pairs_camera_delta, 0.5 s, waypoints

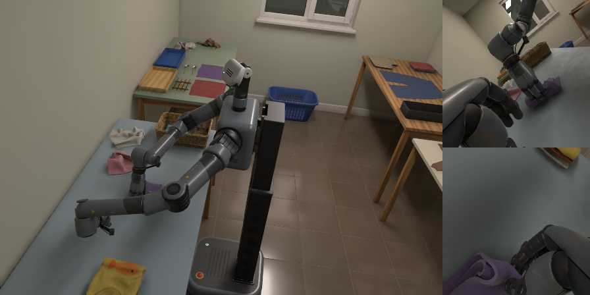R -395 238 1806, -2 60 80, -21 78 -59, 4, tips 19 40 122, 25 61 124, 6 59 123, -13 56 121. L -472 301 1541, -3 50 86, -15 85 -50, 40, tips 17 -19 124, 26 -75 124, 6 -75 125, -15 -75 121. Base. Camera 2098, 9 -82 -57

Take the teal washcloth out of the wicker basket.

R: position x=-6 y=+23 z=-26 rotation rx=+1.7 ry=+0.3 rz=-0.1 grip=-4 thumb thumb_x=+1 thumb_y=+22 thumb_z=-10 index index_x=-1 index_y=-16 index_z=-6 middle middle_x=+0 middle_y=-6 middle_z=-2 ring ring_x=+0 ring_y=+0 ring_z=+0 | L: position x=+0 y=+3 z=-4 rotation rx=+0.0 ry=+0.0 rz=-0.1 grip=-1 thumb thumb_x=+0 thumb_y=+0 thumb_z=+0 index index_x=+0 index_y=+0 index_z=+0 middle middle_x=+0 middle_y=+1 middle_z=+0 ring ring_x=+0 ring_y=+1 ring_z=+0 | base forward=+0 left=+0 turn_left=+0.0
